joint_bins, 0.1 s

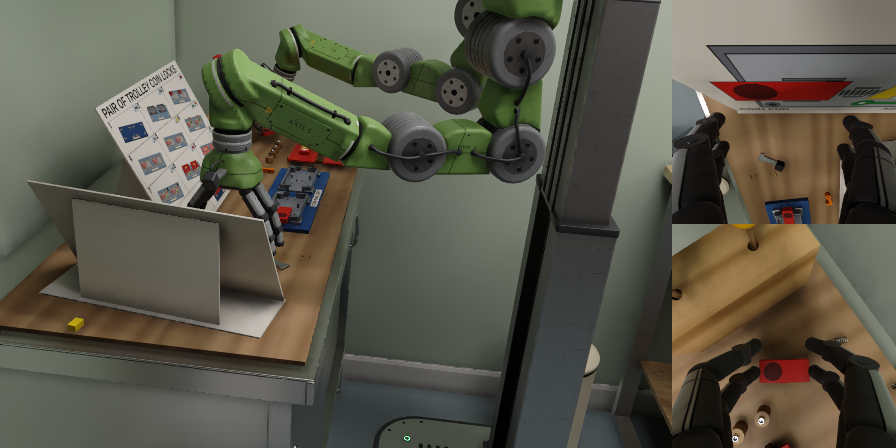R joints 29 11 71 18 152 92 -114, 611 -497 52, 32 -20 -92, -54 -84 -1, 47, tips 18 -32 147, 18 32 147, -18 37 147, -18 -37 147. L joints 20 -8 87 38 111 159 -99, 494 347 116, 0 0 -100, 98 -17 0, 126, tips 18 74 147, 18 -74 147, -18 -74 147, -18 74 147. Torso joints 739. Base. Camera 236 1383 621, 8 -91 -41, -99 -11 6

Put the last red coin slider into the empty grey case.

122 115 140 134 126 133 127 97 128 128 128 128 128 128 128 127 128 128 129 128 128 128 128 128 128 128 128 255 128 128 128 128 128 128 128 128 128 128 128 128 128 128 128 128
